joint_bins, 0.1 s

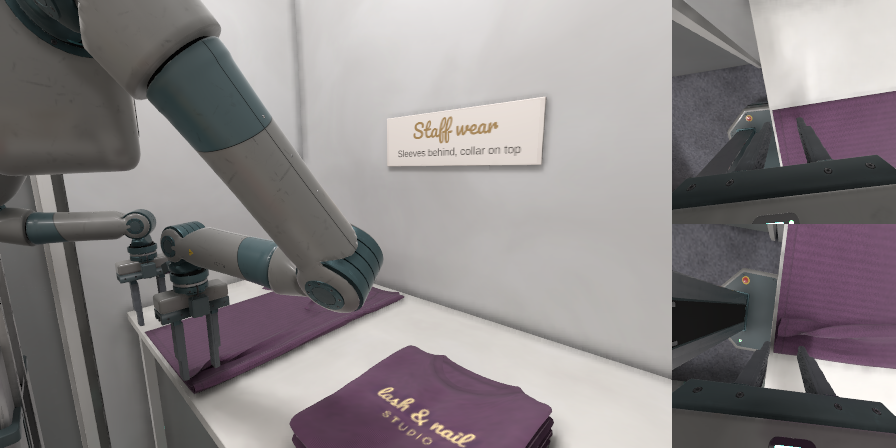R joints 36 13 -107 121 -149 96 21, 198 12 50, 0 0 -100, 100 4 0, 50. L joints -39 33 -3 133 22 -88 -64, 182 345 47, 1 0 -100, 100 3 0, 47. Torso joints 935. Base. Camera 13 -675 454, 62 77 -18, 77 -63 -4

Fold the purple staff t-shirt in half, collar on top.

128 128 128 128 127 127 128 100 128 128 128 127 128 129 128 94 128 128 128 128
